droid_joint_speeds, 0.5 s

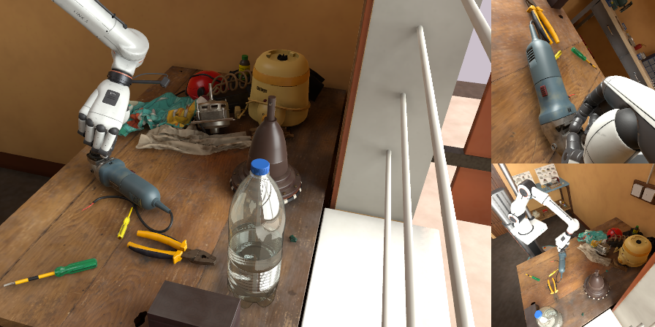R joints -20 42 97 -51 92 103, 510 75 826, -28 6 -96, -23 -97 1, 0, tips 24 56 155, 26 77 157, 9 62 101, -14 57 90, -30 56 81. Torso joints 534. Base. Camera 711 -999 1511, 14 81 -56, 99 -15 3

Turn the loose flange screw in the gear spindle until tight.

[0.14, 0.09, -0.16, 0.22, 0.24, 0.22, 1.00, 0.000, 0.000, 0.000, 0.000, 0.000, 0.000, 0.001, 0.001, -0.014, 0.001, 0.002, -0.014, -0.001, 0.004, -0.012, 0.000, 0.000, 0.000, 0.000]
